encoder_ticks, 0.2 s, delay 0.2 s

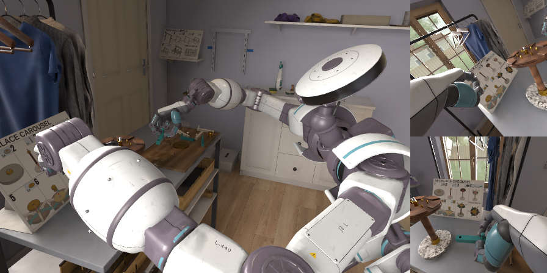R joints 114 74 -65 126 68 -64 82, 707 -260 1006, 17 48 -86, 96 -29 2, 1, tips 24 43 133, 28 71 136, 9 56 79. L joints 124 50 -70 85 98 -53 -13, 912 201 1063, 24 -23 -94, -66 67 -33, 0, tips 45 -96 117, 40 -136 150, 7 -49 81. Torso joints 287. Base. Camera 538 864 1469, 0 -93 -37, -100 -1 4
3350,2894,1313,3478,2820,1316,2980,1,24,43,133,28,71,136,9,56,79,3462,2614,1250,3016,3165,1445,1902,0,45,-96,117,40,-136,150,7,-49,81,287,0,0,2048

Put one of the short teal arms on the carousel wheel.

3434,2718,1313,3445,2743,1109,3137,0,26,55,127,30,58,128,9,56,79,3459,2614,1250,3016,3165,1447,1901,0,45,-96,117,40,-136,149,7,-50,81,289,0,0,2048
